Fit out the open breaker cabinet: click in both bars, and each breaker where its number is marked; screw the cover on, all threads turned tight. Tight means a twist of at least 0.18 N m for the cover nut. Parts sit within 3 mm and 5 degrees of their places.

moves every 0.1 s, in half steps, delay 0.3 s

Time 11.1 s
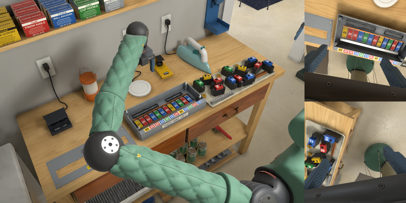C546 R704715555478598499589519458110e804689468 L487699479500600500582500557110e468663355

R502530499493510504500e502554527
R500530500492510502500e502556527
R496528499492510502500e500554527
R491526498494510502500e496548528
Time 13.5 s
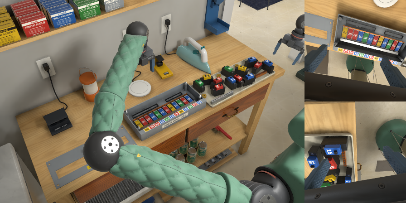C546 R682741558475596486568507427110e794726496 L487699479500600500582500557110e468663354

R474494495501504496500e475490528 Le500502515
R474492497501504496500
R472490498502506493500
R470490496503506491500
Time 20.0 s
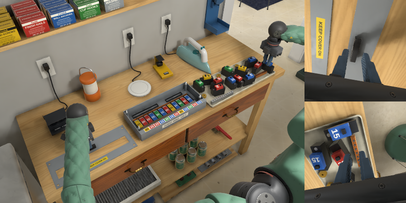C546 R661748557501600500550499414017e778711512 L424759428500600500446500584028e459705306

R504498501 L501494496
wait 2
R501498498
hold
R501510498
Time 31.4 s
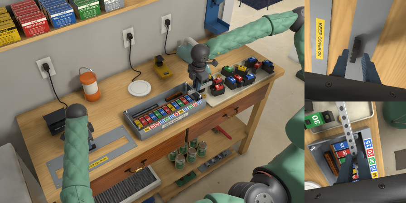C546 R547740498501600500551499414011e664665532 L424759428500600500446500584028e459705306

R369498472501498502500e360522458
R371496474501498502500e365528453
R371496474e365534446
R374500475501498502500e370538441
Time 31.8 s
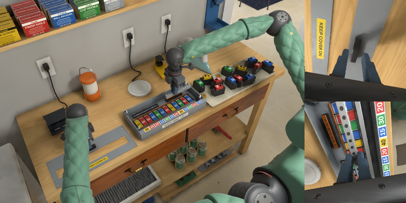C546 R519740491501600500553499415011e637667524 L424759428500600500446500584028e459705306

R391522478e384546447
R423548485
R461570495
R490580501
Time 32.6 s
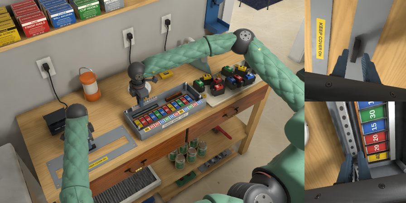C546 R483756484501600499554499416011e606681513 L424759428500600500446500584028e459705306

hold
hold
hold
hold
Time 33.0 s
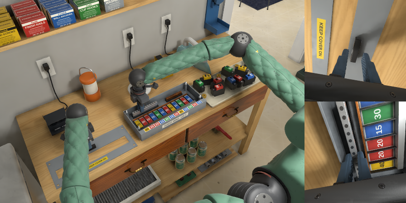C546 R483762484500600500555500416011e605683513 L424759428500600500446500584028e459705306

R504498499
R504500499
R504506499
R504514499
R504518499
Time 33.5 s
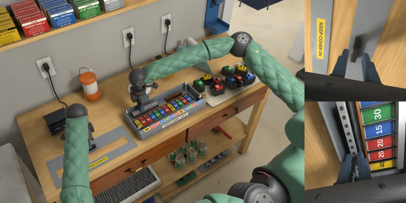C546 R483762484500600500555500416011e605683513 L424759428500600500446500584028e459705306

R502518499
R502518501
R502524501e481520493
R502526501e484520494
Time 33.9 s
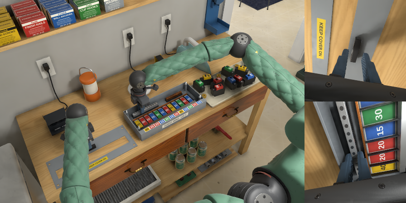C546 R483765484500600500555500416011e605685514 L424759428500600500446500584028e459705306

hold
hold
hold
R502512501
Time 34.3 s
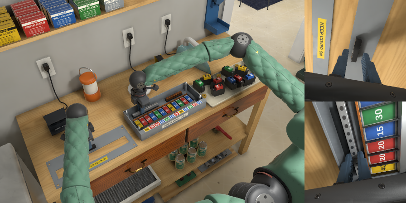C546 R483765484500600500555500416011e605684513 L424759428500600500446500584028e459705306

R502500501500500500510
R504498501500500500504
hold
hold
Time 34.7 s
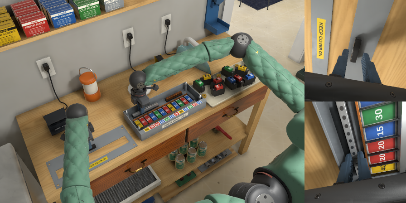C546 R483765484500600499555499416011e605684513 L424759428500600500446500584028e459705306

R502494501
R504476499
R504454499
R504430499
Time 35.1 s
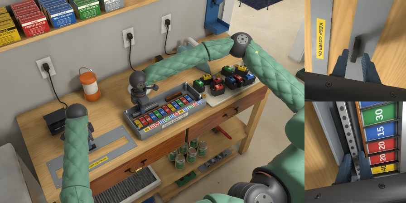C546 R483765484500600499555499416015e605684513 L424759428500600500446500584028e459705306

R509416502500500500540
R541420513500502500540
R579436528500502500540e560466526
R611464542500502500500
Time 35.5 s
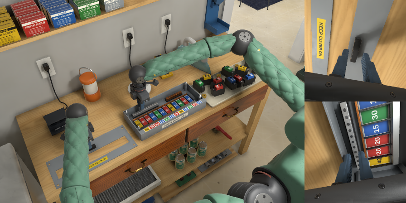C546 R484752484500600500555500416016e607678512 L424759428500600500446500584028e459705306

R624486546500502500500
R631498549
R629498547500502500500e604498546
R629500547e608498541
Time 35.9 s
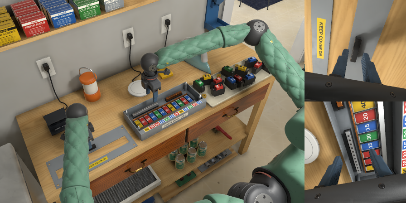C546 R504744492500600500553500415056e628671522 L424759428500600500446500584028e459705306

R631500549499504498500e610504538
R631500549e613510535
R631502549e615514530
R631504549499502498500e616516524
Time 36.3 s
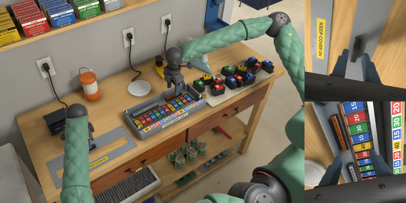C546 R531744503499600500552501414056e655668531 L424759428500600500446500584028e459705306

R632504550e618520519
R631506549499502498500e622526516
R631506549500504500500e622530510
R631506549e623532501
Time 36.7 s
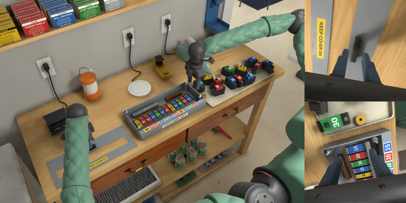C546 R559745513500600500551500414056e683670536 L424759428500600500446500584028e459705306

R631506549e624536494
R629506547499502498500e618538490
R622504545e609540486
R601504537499502498500e588536486
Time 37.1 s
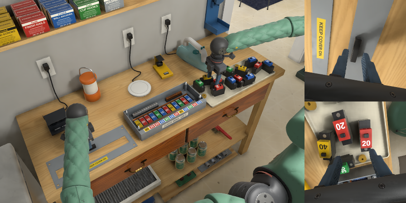C546 R586746524499600500549500413056e713677536 L424759428500600500446500584028e459706306

R570504525e555526490
R535500513
hold
hold
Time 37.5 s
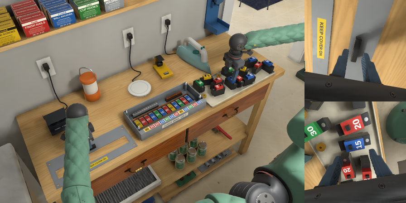C546 R607748532500600500548500412056e734684533 L424759428500600500446500584028e459705306

R502498499
R504502499
R502518499
R499534498
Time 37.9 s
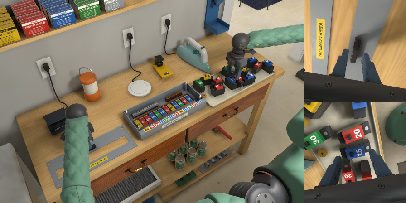C546 R608748532500600500548500412056e735684532 L424759428500600500446500584028e459705306

R499538498
R500532500500500500476
R502516499
hold
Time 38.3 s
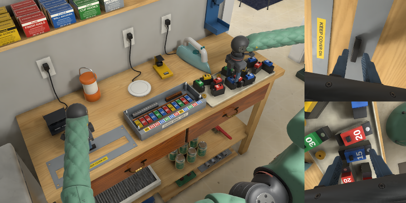C546 R608754532500600500548499412056e734687534 L424759428500600500446500584028e459705306

R504500499
R504496499
R502474499
R502448501e494478495
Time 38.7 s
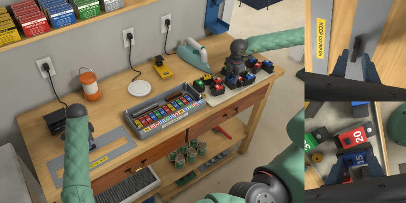C546 R608756532500600500548500412041e734688534 L424759428500600500446500584028e459705306

R502416499e495468491
R496398495e487462491
R463404482e452452500
R424430468500498500500e411446510
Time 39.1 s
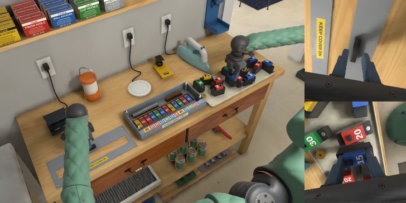C546 R608747532500600500548500412041e735684533 L424759428500600500446500584028e459705306

R393462457500496500500e380452517
R379488451500494500500e365460517
R371498445e354466514
R375496445501496502500e356472507
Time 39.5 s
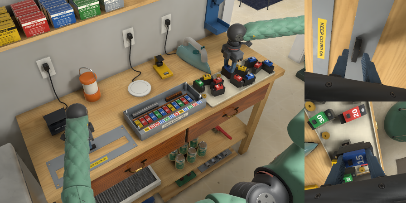C546 R594732526501600500549500413041e720673533 L424759428500600500446500584028e459705306

R375496445501494502500e354478502
R380500448e359486496
R397522456501496502500e376502497
R421548467e399518503
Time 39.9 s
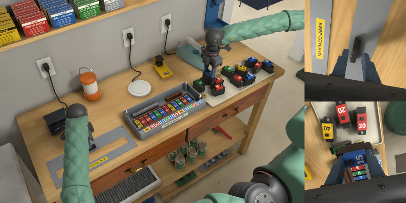C546 R565732515501600500553499415041e690665534 L424759428500600500446500584028e459705306

R459570483e434532511
R491578497e465538517
R507570502e480538516
R506550500e481530512
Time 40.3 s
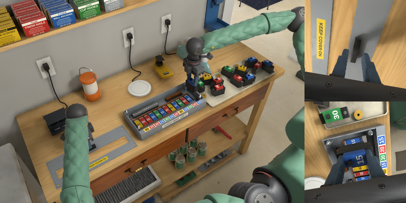C546 R548741507501600500554500416041e671667534 L424759428500600500446500584028e459705306

R504524499e481520506
Re484512503
hold
hold
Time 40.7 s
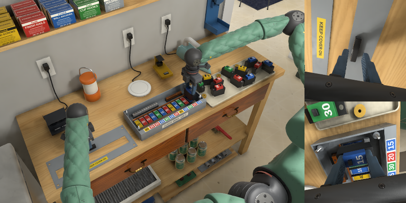C546 R548753507500600500554500416041e669672536 L424759428500600500446500584028e459705306

R504500501
R504504499
R502512499
R502518499
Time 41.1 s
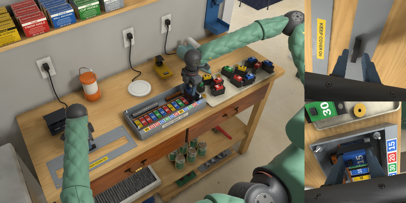C546 R548753507500600500554500416041e669672536 L424759428500600500446500584028e459705306

R504520499
R504518501
R504522501
R504528501
